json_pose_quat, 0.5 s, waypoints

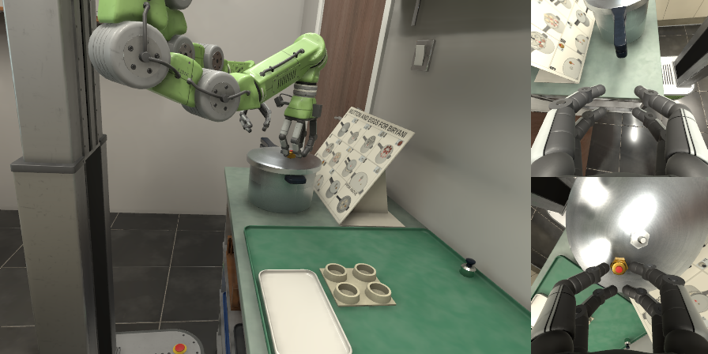R 440 28 171, 0 0 -100, 76 65 0, 27, tips 18 -21 147, 18 22 147, -18 11 143, -18 -11 143. L 403 443 152, 12 -66 -74, -99 -2 -14, 40, tips 18 28 147, 18 -28 147, -18 -28 146, -18 28 146. Base. Camera 163 -843 409, 21 92 -33, 98 -19 10
{"right": {"position": [0.440, 0.028, 0.171], "rotation": [0.000, -0.419, -0.908, 0.002], "gripper": 0.027, "thumb": [0.018, -0.021, 0.147], "index": [0.018, 0.022, 0.147], "middle": [-0.018, 0.011, 0.143], "ring": [-0.018, -0.011, 0.143]}, "left": {"position": [0.403, 0.443, 0.152], "rotation": [0.201, 0.649, -0.670, 0.299], "gripper": 0.040, "thumb": [0.018, 0.028, 0.147], "index": [0.018, -0.028, 0.147], "middle": [-0.018, -0.028, 0.146], "ring": [-0.018, 0.028, 0.146]}, "base": [0.000, 0.000, 0.000]}

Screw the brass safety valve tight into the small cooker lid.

{"right": {"position": [0.445, 0.047, 0.171], "rotation": [0.001, 0.142, -0.990, 0.000], "thumb": [0.018, -0.022, 0.147], "middle": [-0.018, 0.020, 0.146], "ring": [-0.018, -0.021, 0.147]}}
